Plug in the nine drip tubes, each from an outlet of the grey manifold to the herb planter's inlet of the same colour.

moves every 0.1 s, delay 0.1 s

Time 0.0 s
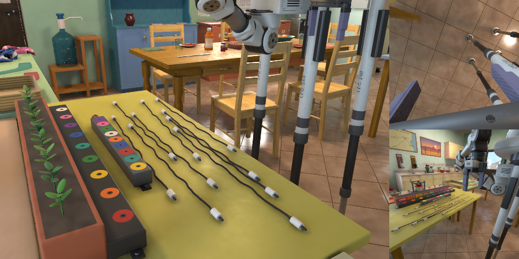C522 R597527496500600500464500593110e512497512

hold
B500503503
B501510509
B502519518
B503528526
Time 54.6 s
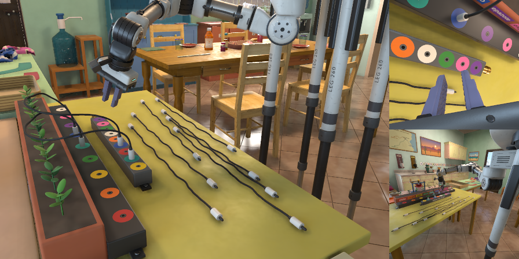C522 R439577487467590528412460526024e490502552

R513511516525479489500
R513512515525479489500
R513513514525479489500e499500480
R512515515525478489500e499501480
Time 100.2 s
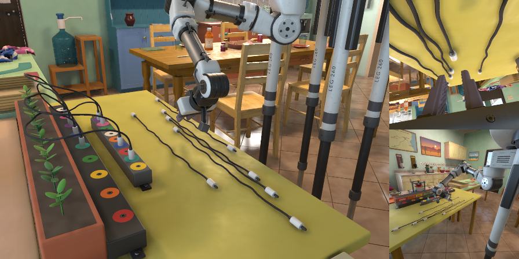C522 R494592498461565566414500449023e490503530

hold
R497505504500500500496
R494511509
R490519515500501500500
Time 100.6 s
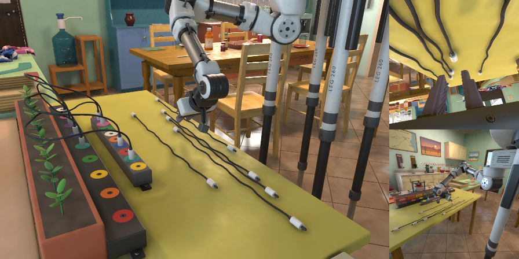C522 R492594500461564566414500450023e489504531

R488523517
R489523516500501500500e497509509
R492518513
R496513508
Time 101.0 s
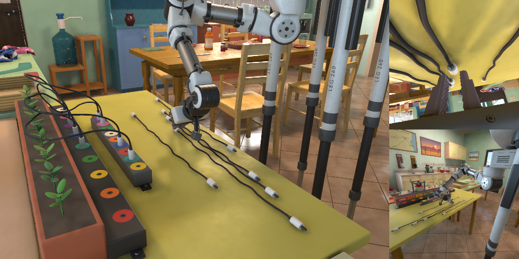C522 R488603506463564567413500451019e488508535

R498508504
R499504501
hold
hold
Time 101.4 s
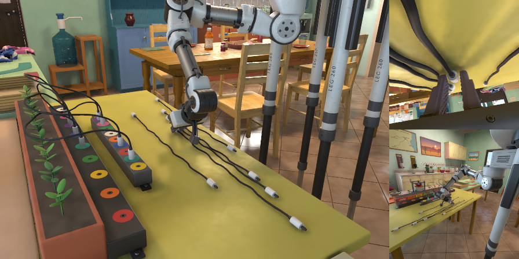C522 R487606507462564567413500451019e488510535

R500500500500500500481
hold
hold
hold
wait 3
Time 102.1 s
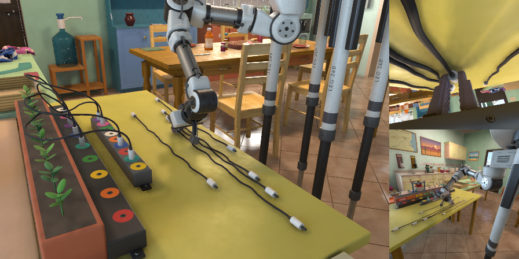C522 R487606507462564567413500451013e488510535

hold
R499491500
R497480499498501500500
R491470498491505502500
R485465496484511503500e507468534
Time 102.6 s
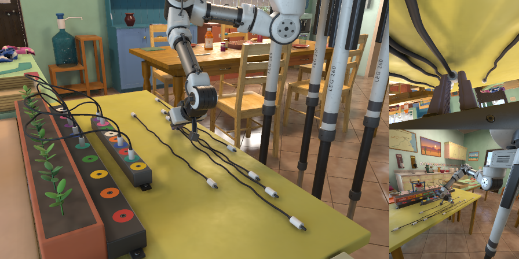C522 R486600507463566565412499452013e489504540

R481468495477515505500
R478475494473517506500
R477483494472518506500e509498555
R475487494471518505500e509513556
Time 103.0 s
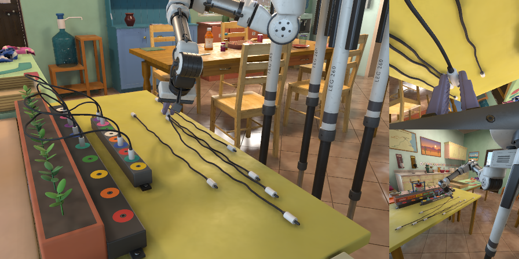C522 R478588504471583547405479477015e493496560

R473490494471518506500e511515552
R472491493472518506500e512515545
R473493492472518506500e512517539
R472495492472518506500e513520538
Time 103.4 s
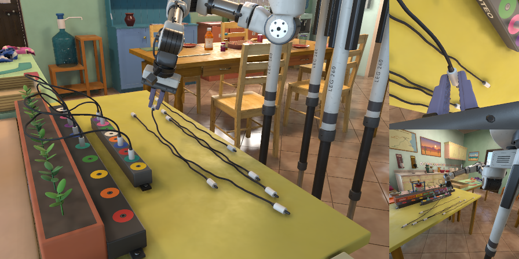C522 R467583501473595516406470514014e497503580

R472498492472518506500e513524534
R472499491471518506500e514529533
R472500491471518506500
R472502491472518506500
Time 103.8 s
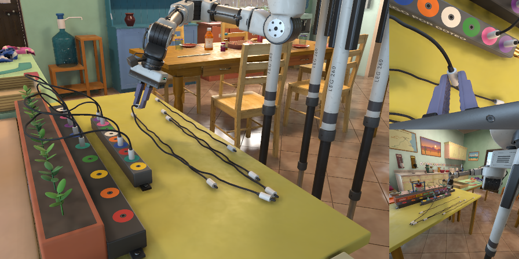C522 R455582497465592485417477550014e503515593

R470504490472518506500
R469505488474517506500
R468507487481512504500e503535501
R470509487489507503500e496521492
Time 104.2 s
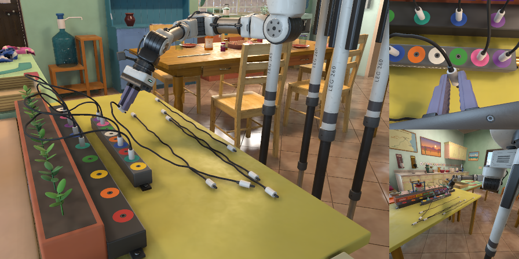C522 R442583492452579462434496575014e506532598

R478508489495503502500
R487506492
R494503497
hold
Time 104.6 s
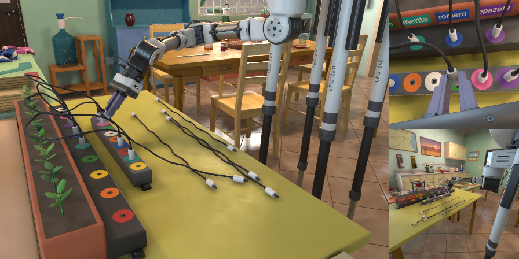C522 R433586488449575458437500578014e504535594

hold
hold
hold
R500505499
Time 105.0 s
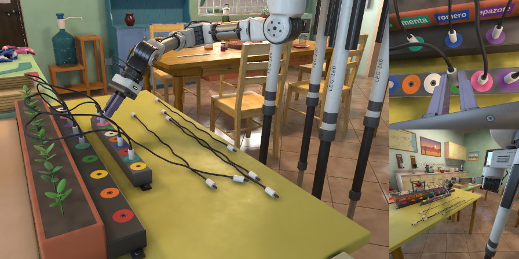C522 R433586488449575459437500578014e504536594

R500509499
R500512499
R500511500
R500508500
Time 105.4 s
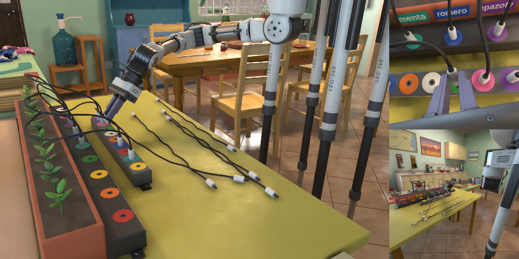C522 R433590488449575459437500578014e504538593

R500506500
R500506500
R500505500
hold
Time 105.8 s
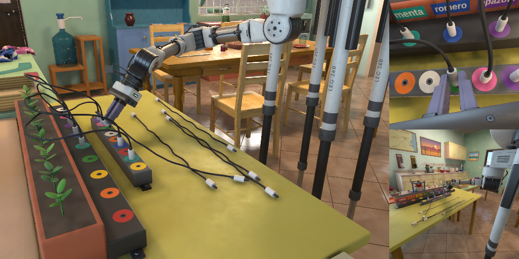C522 R433592488448575458437500578014e504540593

hold
R500501500
R500498500500500500500
R500497500
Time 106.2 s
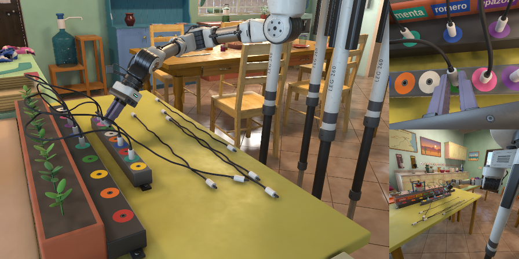C522 R433592488448575458437500578014e504540593

hold
R500501500
R500504500
R500505500
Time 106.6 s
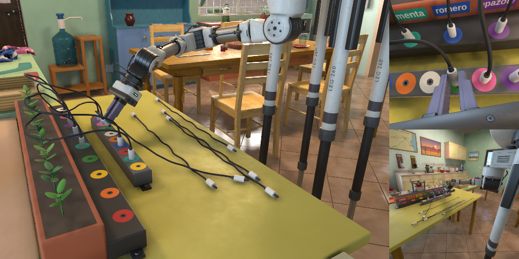C522 R433592488448575458437500578014e504540593

R500504500
hold
hold
R500501500
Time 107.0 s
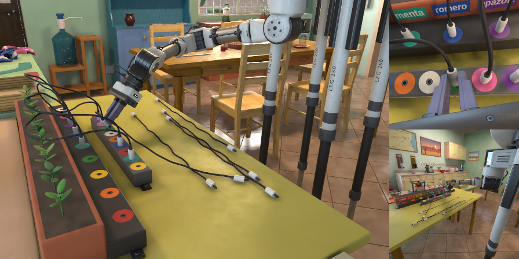C522 R433592488448574458437500578014e505541594

R500497500e498494499
R499497499
hold
R499502499
